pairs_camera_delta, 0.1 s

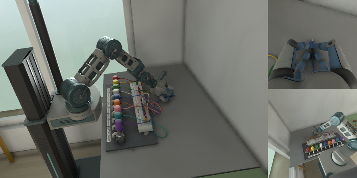R 224 36 1382, 66 42 63, -8 87 -49, 32, tips 0 -26 157, 24 0 156, 0 25 156, -24 0 156. Base. Camera 782, -10 -85 -52

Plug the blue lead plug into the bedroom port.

position x=+0 y=+0 z=+0 rotation rx=-0.1 ry=-0.1 rz=+0.0 grip=+4 thumb thumb_x=+0 thumb_y=-2 thumb_z=+1 index index_x=+4 index_y=+0 index_z=+1 middle middle_x=+0 middle_y=+3 middle_z=+1 ring ring_x=-3 ring_y=+0 ring_z=+1 | base forward=+0 left=+0 turn_left=+0.0
